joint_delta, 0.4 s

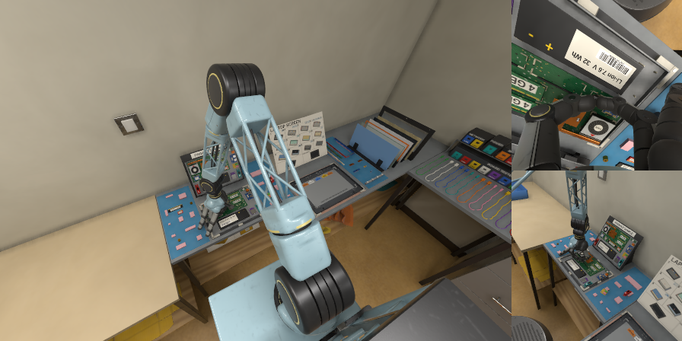R joints 1 48 13 120 -35 16 -79, 594 97 12, 0 1 -100, -50 86 1, 0, tips 0 -14 157, 30 122 159, 0 8 159, -30 116 164. Torso joints 563. Base. Camera 13 168 935, 62 -30 -72, -44 -90 0

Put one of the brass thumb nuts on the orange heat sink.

R502488521502501520489515t500494501i500502498m500510501r500509493 B500500500
